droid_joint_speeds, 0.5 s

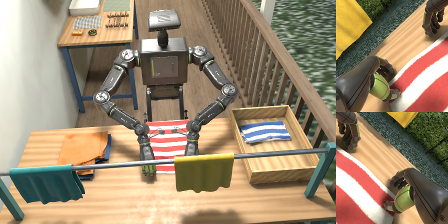R joints 71 30 -89 81 36 -49 61, 630 -101 821, 15 5 -99, 97 17 15, 46, tips 15 16 124, 21 77 125, 4 77 125, -13 78 122, -27 80 110. L joints 72 28 -89 81 36 -49 62, 628 87 821, 14 -5 -99, -97 18 -15, 46, tips 15 -16 124, 21 -77 125, 4 -77 125, -12 -78 122, -27 -80 109. Torso joints 390. Base. Camera 1643 -37 2119, -75 2 -66, 6 100 -3

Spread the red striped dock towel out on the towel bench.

[0.01, -0.05, 0.01, -0.13, 0.06, 0.05, -0.08, 0.52, 0.000, 0.000, 0.000, 0.000, 0.000, 0.000, 0.000, 0.000, 0.000, 0.000, 0.000, 0.000, 0.000, 0.000, 0.000, 0.01, -0.05, 0.01, -0.13, 0.06, 0.05, -0.07, 0.52, -0.001, -0.001, 0.002, 0.000, 0.000, 0.000, 0.000, 0.000, 0.000, 0.000, 0.000, 0.000, 0.000, 0.000, 0.000, 0.000, 0.000, 0.000, 0.000]
